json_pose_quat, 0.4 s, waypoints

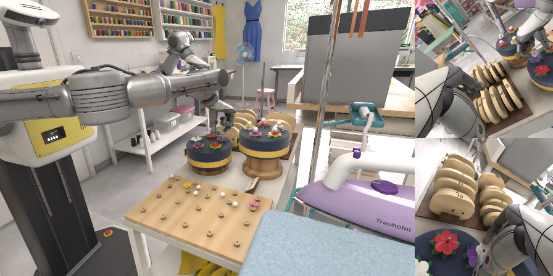R 571 292 137, 0 0 -100, 52 86 0, 10, tips 17 32 122, 18 69 123, 7 48 69, -11 45 62. L 402 502 270, 0 0 -100, -100 0 0, 104, tips 9 10 133, 25 -112 135, 6 -113 135, -11 -113 131. Base. Camera 831 -468 452, -36 85 -38, 93 37 -5
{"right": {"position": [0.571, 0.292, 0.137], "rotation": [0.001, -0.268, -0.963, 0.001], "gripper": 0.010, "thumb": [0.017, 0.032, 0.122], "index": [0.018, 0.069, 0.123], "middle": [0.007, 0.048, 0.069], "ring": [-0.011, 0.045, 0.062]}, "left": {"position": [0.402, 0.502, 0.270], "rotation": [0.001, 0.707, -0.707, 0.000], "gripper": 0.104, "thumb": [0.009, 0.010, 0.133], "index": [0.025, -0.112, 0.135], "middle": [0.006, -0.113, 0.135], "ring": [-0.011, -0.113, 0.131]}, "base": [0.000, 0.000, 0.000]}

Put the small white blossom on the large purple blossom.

{"right": {"position": [0.571, 0.292, 0.133], "rotation": [0.001, -0.273, -0.962, 0.002], "gripper": 0.000, "thumb": [0.018, 0.038, 0.120], "index": [0.019, 0.064, 0.121], "ring": [-0.011, 0.044, 0.063]}, "left": {"position": [0.402, 0.502, 0.269]}}
